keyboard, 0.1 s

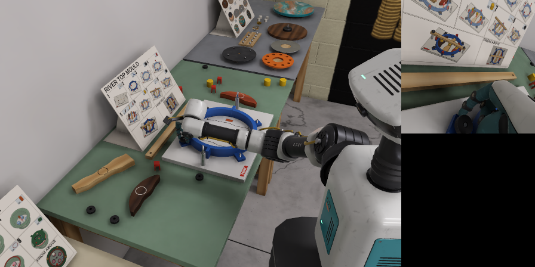R -76 919 1149, 0 100 0, -38 0 92, 8, tips 5 31 125, 25 62 126, 6 45 69, -10 41 62, -22 40 56. Base. Camera 970, 0 61 79, 100 1 0

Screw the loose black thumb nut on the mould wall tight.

> x8 thumb 2 1 -1 index -1 0 0
